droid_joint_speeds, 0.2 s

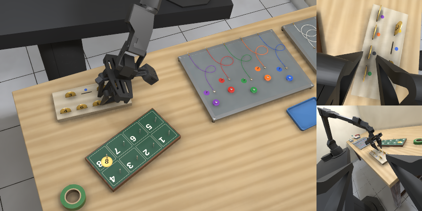R joints 27 0 148 123 58 33, 311 -180 187, 28 94 -20, 95 -30 -10, 66. L joints 34 34 91 33 40 105, 458 116 44, 6 -47 -88, -100 -7 -3, 27. Camera 1064 86 960, -51 16 -84, 23 97 5

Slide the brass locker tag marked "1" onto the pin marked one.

[0.00, 0.00, 0.00, 0.00, 0.00, 0.00, 0.00, 0.02, 0.08, 0.02, 0.07, -0.08, -0.06, 0.59]
